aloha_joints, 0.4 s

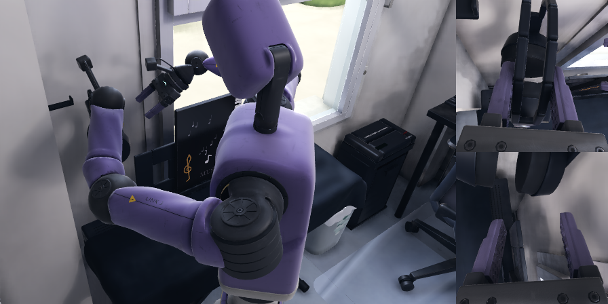R joints 114 106 -111 110 -73 45 -55, 347 -351 1063, 69 34 -63, 63 -71 32, 49. L joints 78 -13 -67 67 -130 53 24, 420 -246 1108, 43 -71 -56, -82 -57 10, 30. Torso joints 420. Camera 39 539 1634, 7 -79 -61, -99 -14 7
[1.363, -0.234, -1.161, 1.173, -2.273, 0.929, 0.420, 0.44, 1.993, 1.853, -1.939, 1.921, -1.267, 0.779, -0.959, 0.72, 0.420]

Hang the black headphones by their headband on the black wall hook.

[1.406, -0.325, -1.172, 0.945, -2.302, 0.794, 0.311, 0.00, 2.015, 1.857, -1.951, 1.894, -1.260, 0.801, -0.978, 0.72, 0.420]
